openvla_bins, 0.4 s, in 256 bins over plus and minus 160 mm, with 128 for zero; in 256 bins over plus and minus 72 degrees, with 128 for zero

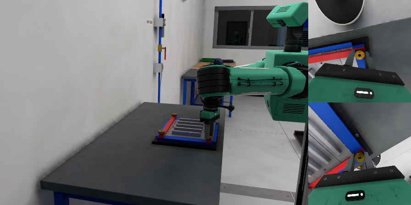R 334 81 1637, -2 97 23, 66 -16 74, 30. L 253 151 1331, -2 97 23, -59 18 -79, 31. Base. Camera 1356, 1 -97 -23

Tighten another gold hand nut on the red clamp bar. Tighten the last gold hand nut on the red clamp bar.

128 128 128 127 210 147 105 128 128 128 126 210 147 105 128 128 128
